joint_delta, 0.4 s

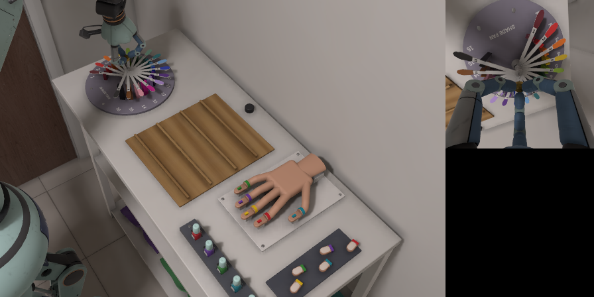R joints -32 37 92 -5 37 -3, 474 306 904, 10 8 -99, 78 61 13, 12, tips 0 -15 133, 12 6 133, -12 7 132. Torso joints 281. Base. Camera 70 -758 1829, 37 52 -77, 82 -57 0

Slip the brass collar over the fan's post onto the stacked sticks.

R495540433498587505488t500504497i497498498m502497498 B500500500
